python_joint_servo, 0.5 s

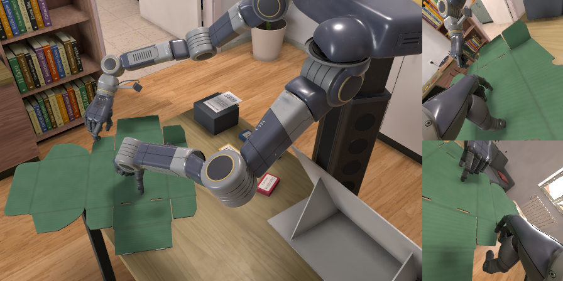R joints 31 53 -53 35 84 -60 -84, 632 -225 13, 14 5 -99, 44 89 11, 28, tips 16 17 107, 16 76 107, 6 44 74, -10 40 66, -22 39 60. L joints 22 62 -96 60 99 -44 -53, 527 5 16, 1 -1 -100, -20 98 -1, 50, tips 16 -1 124, 16 -88 125, 6 -44 73, -10 -41 65, -21 -40 59. Torso joints 587. Base. Camera 447 888 903, -12 -75 -65, -98 17 -1
right.servo_j([0.537, 0.925, -0.927, 0.611, 1.470, -1.052, -1.474])
right.gripper.move(0.028)
right.move_thumb(0.016, 0.017, 0.107)
right.move_index(0.016, 0.076, 0.107)
right.move_middle(0.006, 0.044, 0.074)
right.move_ring(-0.010, 0.040, 0.066)
right.move_little(-0.022, 0.039, 0.060)
left.servo_j([0.390, 1.086, -1.676, 1.045, 1.719, -0.767, -0.920])
left.gripper.move(0.050)
left.move_thumb(0.016, -0.001, 0.124)
left.move_index(0.016, -0.088, 0.125)
left.move_middle(0.006, -0.044, 0.073)
left.move_ring(-0.010, -0.041, 0.065)
left.move_little(-0.021, -0.040, 0.059)
torso.move(0.587)
base.move(0.000, 0.000, 0.000)

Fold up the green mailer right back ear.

right.servo_j([0.475, 0.911, -0.909, 0.545, 1.472, -1.001, -1.506])
right.move_thumb(0.016, 0.017, 0.106)
right.move_index(0.016, 0.077, 0.107)
right.move_ring(-0.010, 0.040, 0.067)
right.move_little(-0.021, 0.039, 0.060)
left.servo_j([0.389, 1.050, -1.670, 1.007, 1.730, -0.758, -0.976])
left.gripper.move(0.047)
left.move_thumb(0.015, -0.004, 0.124)
left.move_index(0.015, -0.090, 0.125)
left.move_ring(-0.010, -0.040, 0.065)
torso.move(0.585)
